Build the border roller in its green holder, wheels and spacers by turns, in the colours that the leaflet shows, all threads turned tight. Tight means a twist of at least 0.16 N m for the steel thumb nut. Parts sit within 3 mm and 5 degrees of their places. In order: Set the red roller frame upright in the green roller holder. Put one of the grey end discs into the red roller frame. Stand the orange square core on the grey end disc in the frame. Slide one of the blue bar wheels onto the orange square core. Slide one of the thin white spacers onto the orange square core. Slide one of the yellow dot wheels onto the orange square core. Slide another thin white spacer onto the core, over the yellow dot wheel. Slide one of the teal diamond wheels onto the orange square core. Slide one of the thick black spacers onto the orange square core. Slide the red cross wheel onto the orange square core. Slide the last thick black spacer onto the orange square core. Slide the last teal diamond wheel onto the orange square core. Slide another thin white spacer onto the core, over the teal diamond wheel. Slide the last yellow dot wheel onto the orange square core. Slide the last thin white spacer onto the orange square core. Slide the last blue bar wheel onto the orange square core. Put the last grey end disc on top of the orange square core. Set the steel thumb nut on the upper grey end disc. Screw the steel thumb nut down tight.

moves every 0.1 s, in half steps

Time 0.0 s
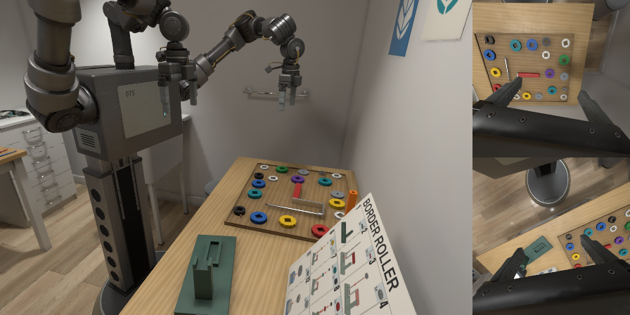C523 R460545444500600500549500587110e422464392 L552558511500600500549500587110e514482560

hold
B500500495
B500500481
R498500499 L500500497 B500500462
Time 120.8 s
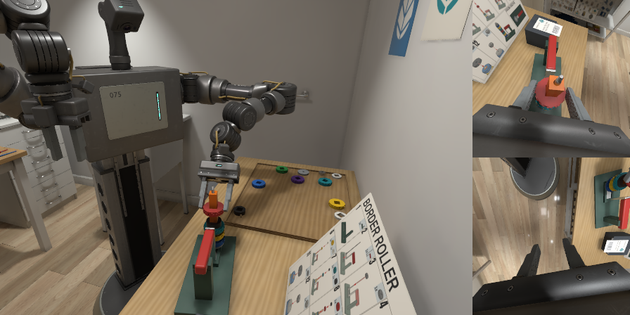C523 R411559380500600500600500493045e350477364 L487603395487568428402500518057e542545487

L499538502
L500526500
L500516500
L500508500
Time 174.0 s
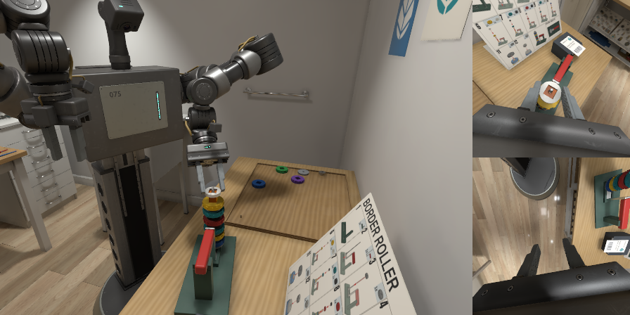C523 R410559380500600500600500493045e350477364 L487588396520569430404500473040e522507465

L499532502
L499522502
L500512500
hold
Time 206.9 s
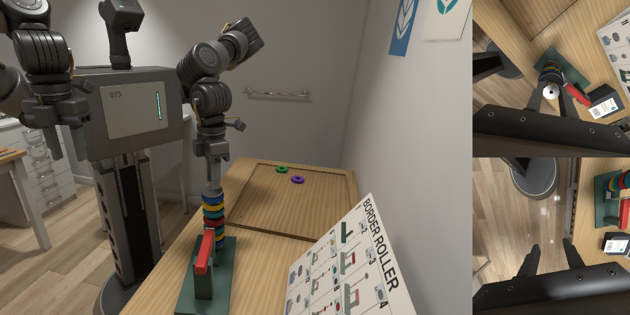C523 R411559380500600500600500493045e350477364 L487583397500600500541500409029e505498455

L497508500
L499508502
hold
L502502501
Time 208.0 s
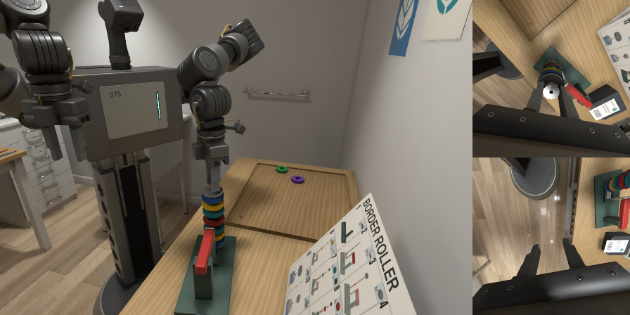C523 R411559380500600500600500493045e350477364 L487585397500600500540500408029e505499455

L500502500500588500500e487480503
L500500500500614500500
L500500500500620500500
L501500498500622500500e479474503
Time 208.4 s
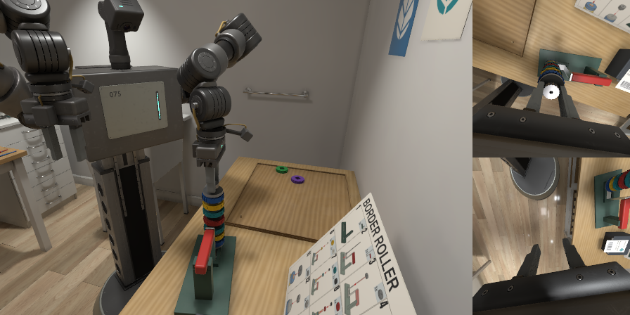C523 R410559380500600500600500493045e350477364 L487586397500600500476500403029e503495455

L501500498500622500500
L501500498500624500500
L498500499500622500500
L498500499500622500500e472476500
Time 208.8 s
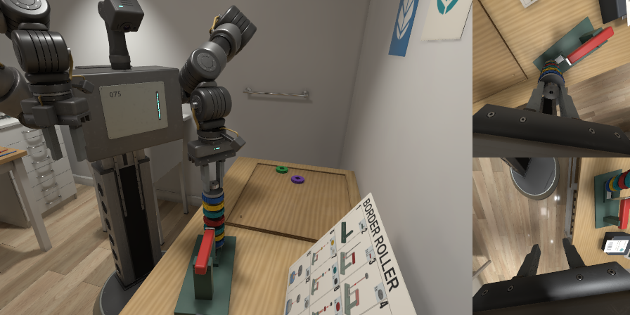C523 R410559380500600500600500493045e350477364 L487586397500600500413500450029e499491456

L498500499500622500500e480484499
L500500497500622500500e493496499
L501500498500622500500
L500500500500624500500e500500500
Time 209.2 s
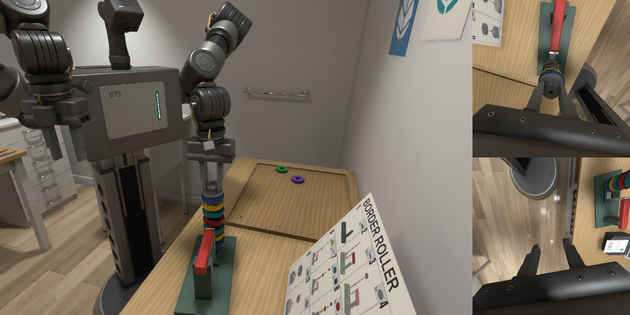C523 R410559380500600500600500493045e350477364 L487586397500600500404500528029e496489456

L498500499500624500500
L498500499500622500500e501502498
L498500499500624500500e503504500
L500500500500622500500
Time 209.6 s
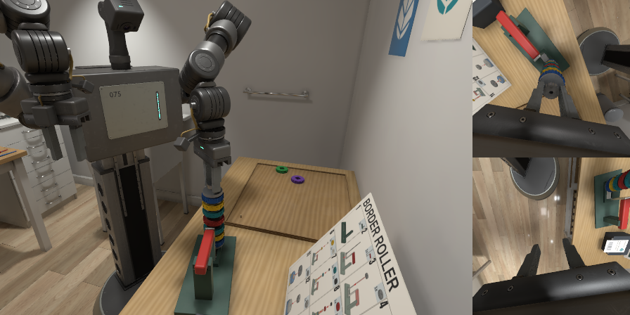C523 R410559380500600500600500493045e350477364 L487586397500600500454500589029e496488456

L500500500500618500500e502500501
L500500500500604500500
L499500502500580500500
L500500500500546500500
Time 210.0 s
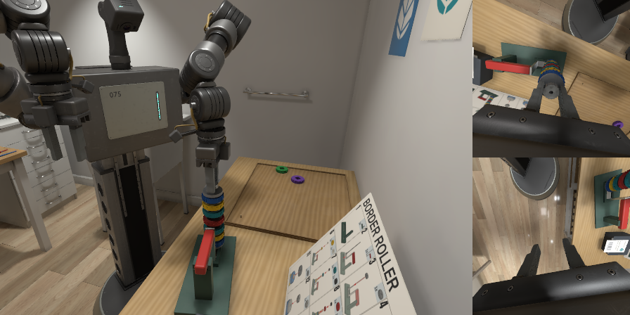C523 R411559380500600500600500493045e350477364 L487586397500600500520500598029e495488456

hold
L500500500500504500500
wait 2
L499500502500500500510
L499500502500500500509
hold
L500500500
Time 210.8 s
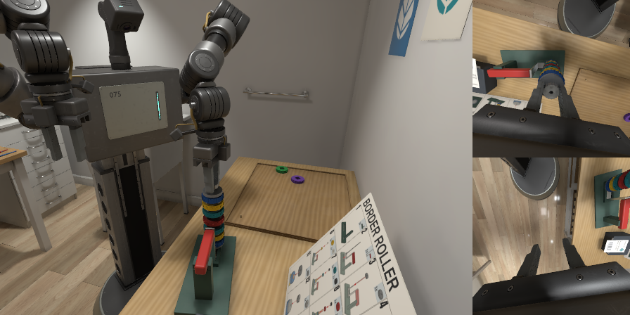C523 R410559380500600500600500493045e350477364 L487586397500600500529500596029e495487456

hold
hold
hold
hold
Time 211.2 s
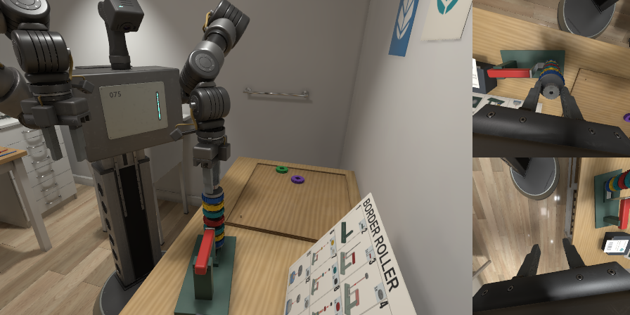C523 R410559380500600500600500493045e350477364 L487586397500600500529500596038e495487456

L500500500500476500500
L500500500500434500500
L500500500500398500500
L502500501500380500500
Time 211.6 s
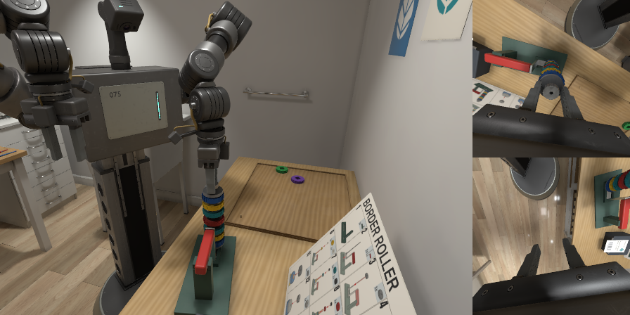C523 R410559380500600500600500493045e350477364 L487586397500600500494500600038e497489456

L502500501500378500500
L500500500500378500500
L500500500500380500500
L500500500500380500500
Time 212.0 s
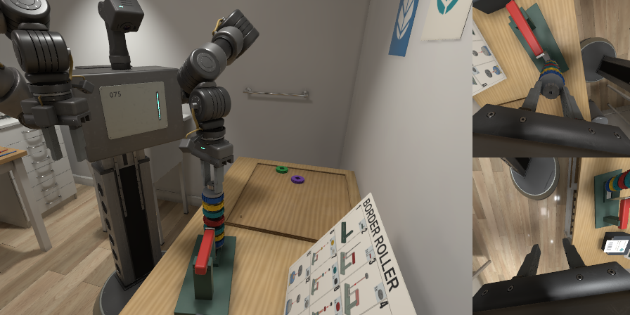C523 R411559380500600500600500493045e350477364 L487586397500600500424500565038e502494455

L500500500500378500500
L500500500500378500500
L500500500500380500500
L499500502500380500500e508514496
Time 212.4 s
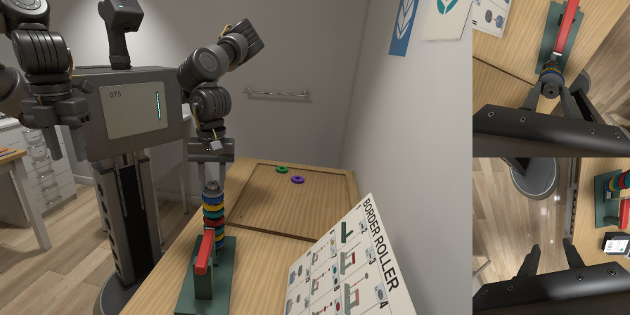C523 R411559380500600500600500493045e350477364 L487586397500600500400500491038e506500455

L500500500500378500500e501504498
L500500500500380500500e498498499
L500500500500378500500e498500499
L500500500500378500500e500500500
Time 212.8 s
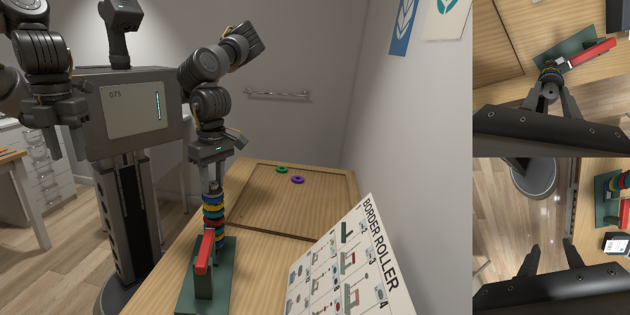C523 R410559380500600500600500493045e350477364 L487586397500600500436500423038e506500455

L500500503500378500500e500502500
L502500501500380500500e497496500
L500500500500378500500
L500498500500378500500e498498499
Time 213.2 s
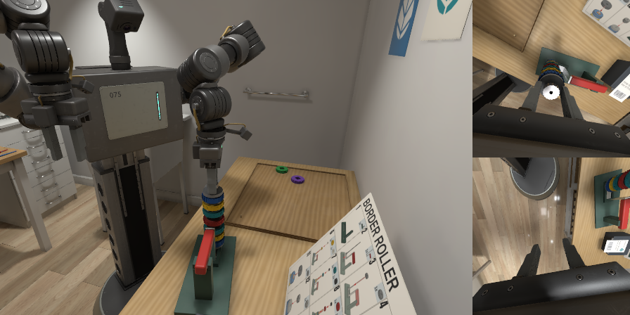C523 R411559380500600500600500493045e350477364 L487586397500600500501500400038e506500455

L499500502502378501500e501502498
L500500500502380501500e497496500
L500500500500380500500e500502500
L500500500500378500500e497496500
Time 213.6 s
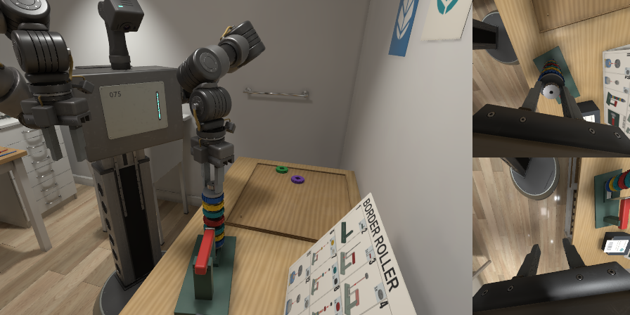C523 R411559380500600500600500493045e350477364 L487586397500600500579500438038e506500454

L500498500500378500500e500500500
L499500502500378500500e499498502
L502500501500388500500
L502500501500408500500
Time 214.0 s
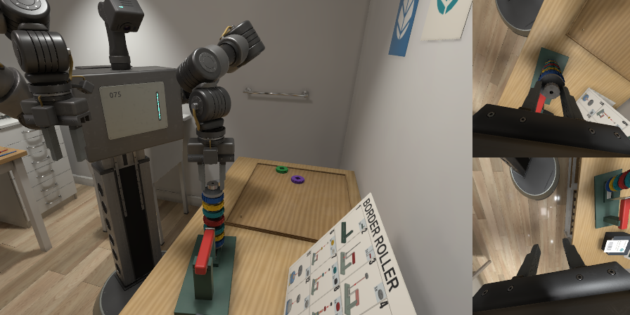C523 R410559380500600500600500493045e350477364 L487586397500600500599500512038e506500455

L500500500500438500500e504508498
L500500500500470500500
hold
hold
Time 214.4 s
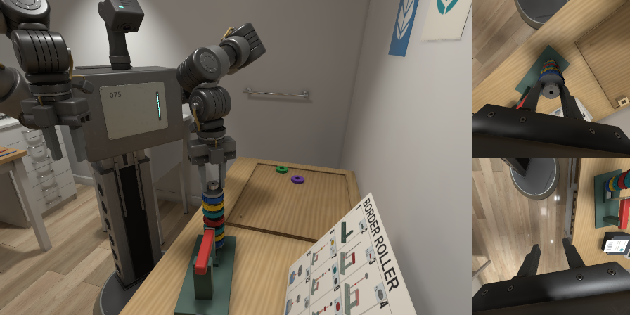C523 R411559380500600500600500493045e350477364 L487586397500600500592500539038e507501454

L500500500500500500462
hold
hold
hold
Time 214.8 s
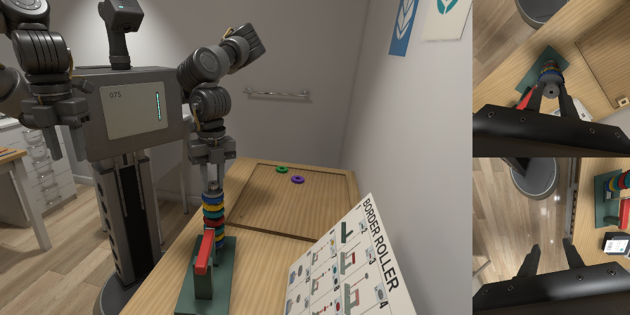C523 R411559380500600500600500493045e350477364 L487586397500600500592500539029e506501454

hold
hold
L500500500500524500500
L500500500500566500500
L499500502500604500500
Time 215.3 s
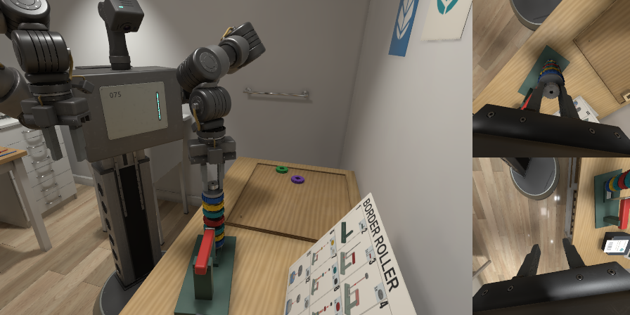C523 R411559380500600500600500493045e350477364 L487586397500600500595500531029e506501454

L499500502500618500500e485472506
L500500500500622500500
L502500501500622500500
L502500501500622500500
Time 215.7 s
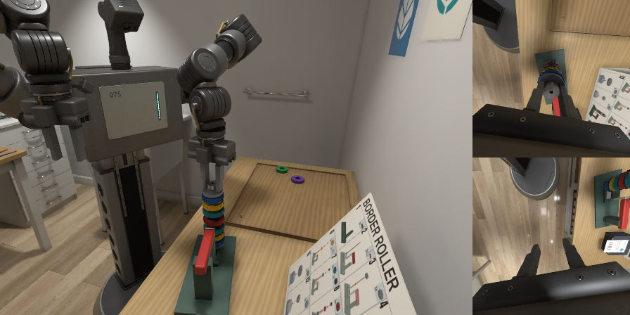C523 R410559380500600500600500493045e350477364 L487586397500600500585500447029e503496455

L502500501500620500500e479474503
L500500500500622500500
L499500502500622500500
L500500500500622500500e473474501
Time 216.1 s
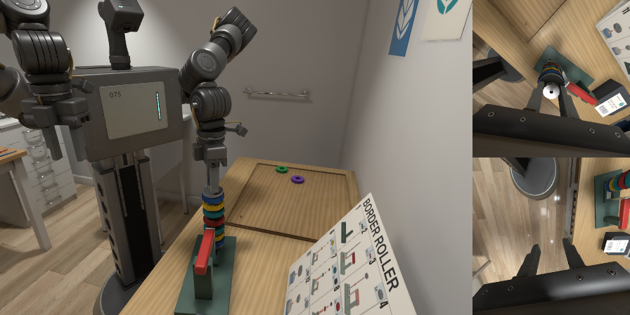C523 R410559380500600500600500493045e350477364 L487586397500600500521500402029e499491456

L500500500500620500500
L500500500500622500500e486488501
L500500500500622500500e498500499
L500500500500622500500e506504499
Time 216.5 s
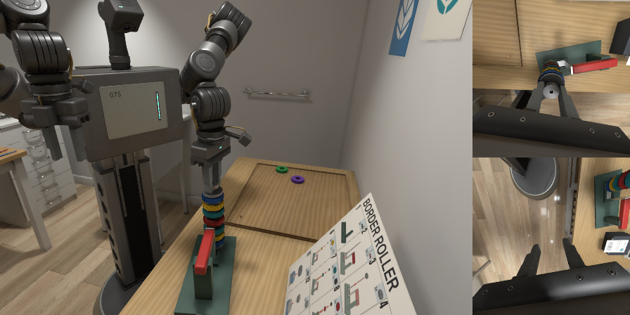C523 R410559380500600500600500493045e350477364 L487586397500600500454500411029e496489456

L500500500500620500500
L500500500500620500500e500502500
L500500500500622500500
L500500500500622500500e504504501
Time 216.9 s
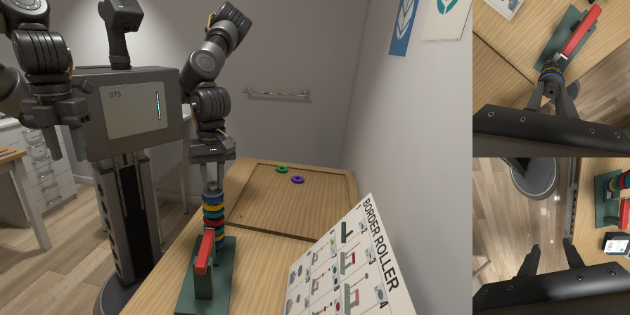C523 R410559380500600500600500493045e350477364 L487586397500600500402500481029e496489456

L500500500500622500500
L500500500500620500500e504502501
L500500500500620500500e506504499
L500500500500620500500
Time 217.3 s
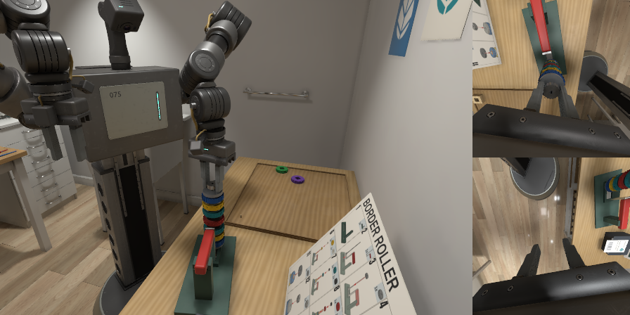C523 R410559380500600500600500493045e350477364 L487586397500600500417500556029e496489456

L500502500500622500500e500498500
L500502500499622502500e503502500
L500502500500622500500e506506499
L500502500502610501500e503504500
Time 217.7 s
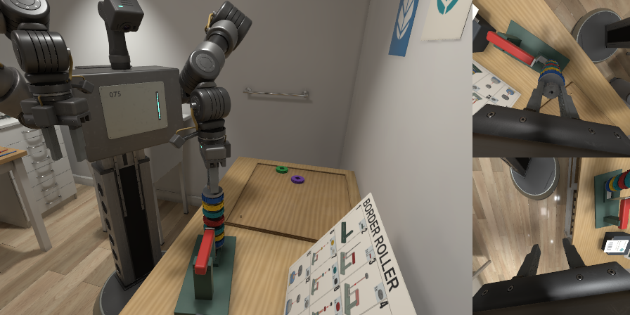C523 R410559380500600500600500493045e350477364 L487586397500600500483500598029e496488456

L500502500500592500500
L500502500500562500500
L500502500500532500500
hold
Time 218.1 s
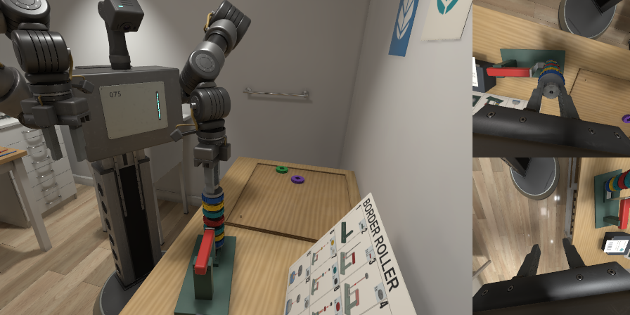C523 R410559380500600500600500493045e350477364 L487586397500600500528500596029e495488456

hold
hold
L500502500500500500510
L499502502500500500509
hold
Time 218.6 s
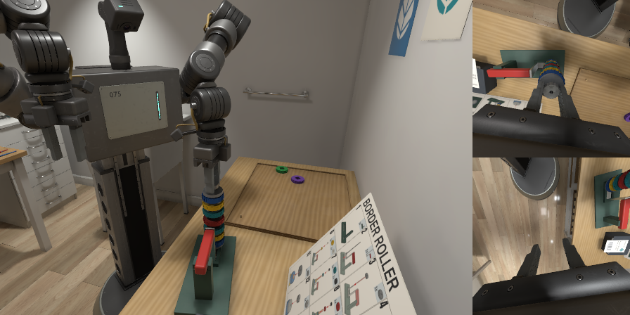C523 R410559380500600500600500493045e350477364 L487586397500600500529500596031e495488456

hold
hold
hold
L500498500500476500500
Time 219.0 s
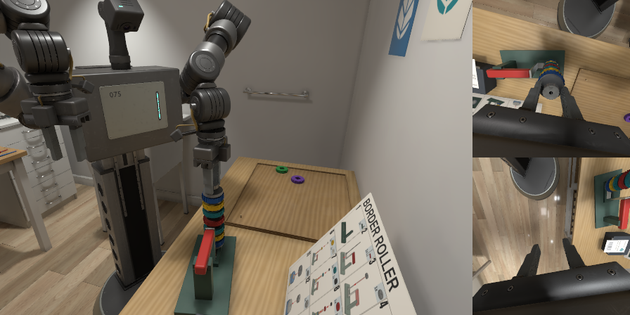C523 R411559380500600500600500493045e350477364 L487586397500600500529500596038e496488456

L500498500500434500500
L500500500500396500500
L501500498500382500500
L500500500500378500500
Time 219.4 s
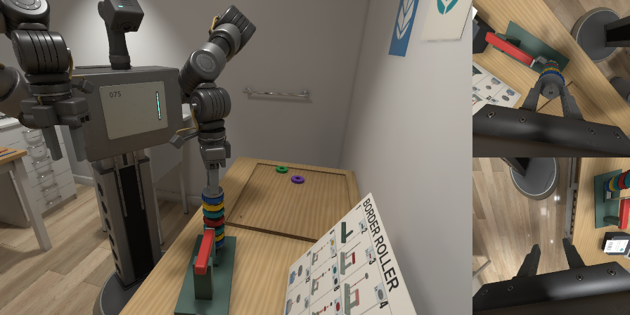C523 R410559380500600500600500493045e350477364 L487586397500600500475500597038e499491456

L500498500500378500500
L499500502500378500500
L500500500500380500500
L500500500500380500500
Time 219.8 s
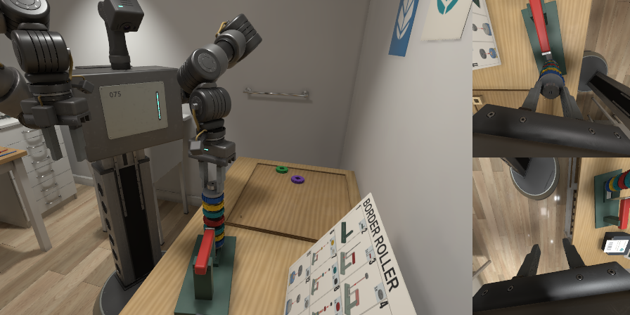C523 R410559380500600500600500493045e350477364 L487586397500600500408500540038e503496455

L500500500500380500500
L500500500500378500500
L500500500500378500500e504510498
L500498500500380500500e500500500
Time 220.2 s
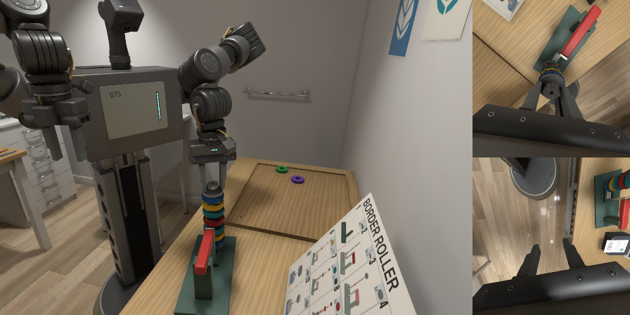C523 R411559380500600500600500493045e350477364 L487586397500600500407500462038e506501455

L499498502500380500500e494492501
L499500502500378500500
L502500501500378500500e498498499
L502500501502380501500
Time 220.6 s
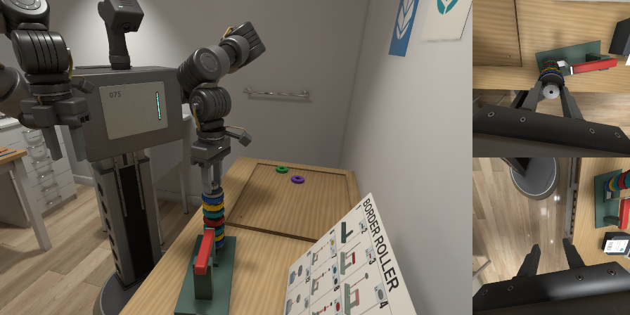C523 R411559380500600500600500493045e350477364 L487586397500600500463500407038e507501455

L500500500502380501500e496494499
L499500502500380500500e496498499
L500498500501378498500e494494501
L500498500500378500500e498500499
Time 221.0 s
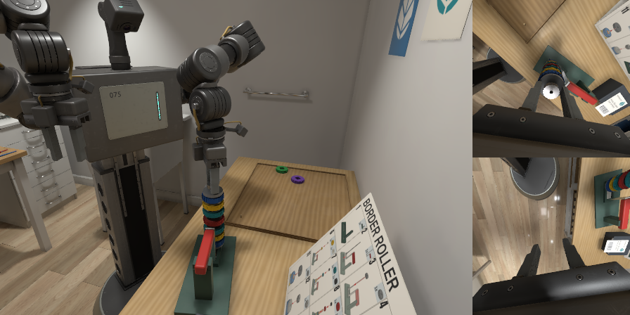C523 R410559380500600500600500493045e350477364 L487586397500600500540500408038e506500455

L500500500500378500500e500500500
L502500501500380500500e500500500
L502500501500380500500e500500500
L500500500500378500500e497496500
